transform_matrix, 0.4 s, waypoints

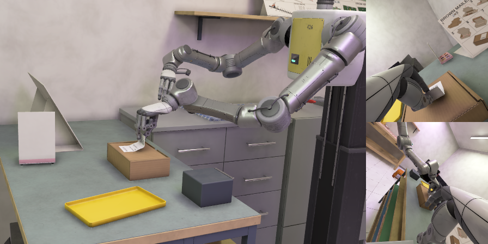R 583 -331 183, 23 23 -94, 28 92 29, 69, tips 12 8 134, 25 94 135, 6 94 135, -11 94 131. L 761 7 111, 27 5 -96, -95 -17 -27, 0, tips 17 -42 134, 19 -57 135, 7 -48 68, -11 -47 60. Base. Camera 1092 1533 522, -30 -93 -22, -96 29 6
right matrix: -0.931 0.278 0.235 0.583 0.331 0.915 0.230 -0.331 -0.151 0.292 -0.944 0.183; gripper: 0.069; thumb: 0.012 0.008 0.134; index: 0.025 0.094 0.135; middle: 0.006 0.094 0.135; ring: -0.011 0.094 0.131
left matrix: 0.174 -0.948 0.268 0.761 -0.985 -0.167 0.049 0.007 -0.001 -0.272 -0.962 0.111; gripper: 0.000; thumb: 0.017 -0.042 0.134; index: 0.019 -0.057 0.135; middle: 0.007 -0.048 0.068; ring: -0.011 -0.047 0.060
base: 0.000 0.000 0.000

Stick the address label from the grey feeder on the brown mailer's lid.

right thumb: 0.012 0.009 0.134; index: 0.025 0.093 0.135; middle: 0.006 0.093 0.135
left matrix: 0.174 -0.964 0.203 0.765 -0.985 -0.169 0.043 0.006 -0.007 -0.207 -0.978 0.105; gripper: 0.022; thumb: 0.013 -0.020 0.133; index: 0.016 -0.074 0.135; middle: 0.007 -0.047 0.076; ring: -0.011 -0.045 0.068
